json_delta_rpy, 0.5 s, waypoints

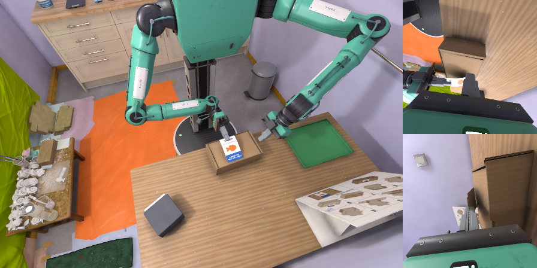R 448 -28 111, 99 4 -11, -11 -1 -99, 0. L 519 106 151, -1 -50 -86, 100 2 -3, 0. Base. Camera 874 -264 896, -52 14 -84, 30 95 -3

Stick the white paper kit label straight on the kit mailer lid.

{"right": {"position": {"x": -7.5, "y": -0.3, "z": -13.6}, "rotation": {"roll": -0.4, "pitch": 4.5, "yaw": 0.3}}, "left": {"position": {"x": 14.3, "y": -73.7, "z": -31.9}, "rotation": {"roll": -17.9, "pitch": 4.3, "yaw": -1.6}}}
